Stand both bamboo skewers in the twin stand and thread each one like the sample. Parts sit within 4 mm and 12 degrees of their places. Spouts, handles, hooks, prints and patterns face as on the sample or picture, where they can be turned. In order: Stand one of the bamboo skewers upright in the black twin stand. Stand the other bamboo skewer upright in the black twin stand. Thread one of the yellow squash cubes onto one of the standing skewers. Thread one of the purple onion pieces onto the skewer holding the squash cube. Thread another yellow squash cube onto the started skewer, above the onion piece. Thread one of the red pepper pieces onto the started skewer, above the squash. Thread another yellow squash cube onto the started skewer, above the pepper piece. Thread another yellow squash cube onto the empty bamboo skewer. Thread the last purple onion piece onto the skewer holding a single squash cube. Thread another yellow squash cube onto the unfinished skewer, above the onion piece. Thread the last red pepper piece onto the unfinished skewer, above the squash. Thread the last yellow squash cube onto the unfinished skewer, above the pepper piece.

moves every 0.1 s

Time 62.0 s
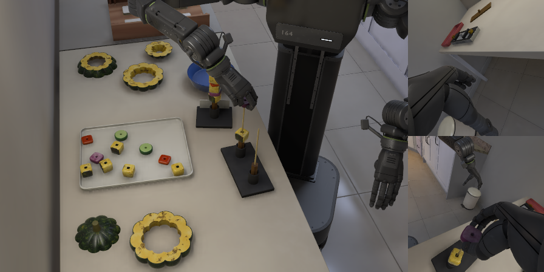C544 R530709498522596520569499427026t517520604i521559605m506558603r491536547l482536543e461670566 L613742450500600500531500595081t513510603i518411604m503410605r489410602l476412586e688694505

R500517502
hold
hold
hold
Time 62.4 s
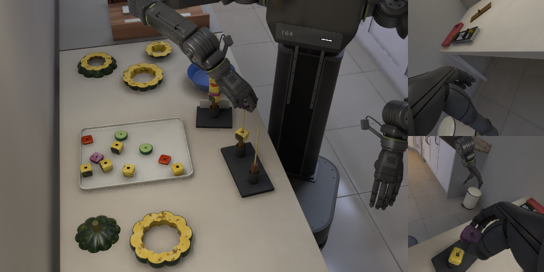C544 R530711498522596520569499427025t518520604i521559605m506557603r491536547l482536543e461671566 L613742450500600500531500595081t513510603i518411604m503410605r489410602l476412586e688694505

R499510502
hold
R499512502
R499516502
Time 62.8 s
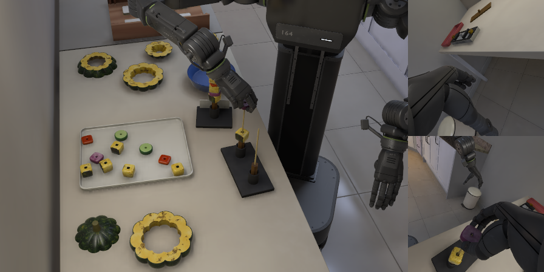C544 R530711498522596520569499427025t518520604i521559605m506557603r491536547l482536543e461671566 L613742450500600500531500595081t513510603i518411604m503410605r489410602l476412586e688694505

R499521502
R499525502
R499524502
hold
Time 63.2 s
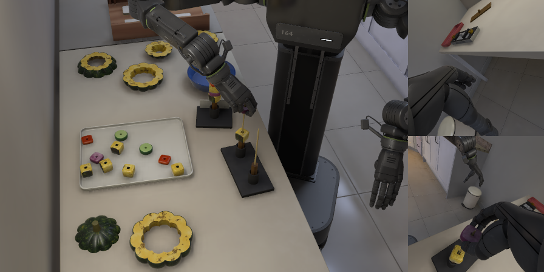C544 R530715498522596520569499428025t518520604i521559605m506557603r491536547l482536543e461672566 L613742450500600500531500595081t513510603i518411604m503410605r489410602l476412586e688694505

hold
hold
hold
R500516502
R500521502
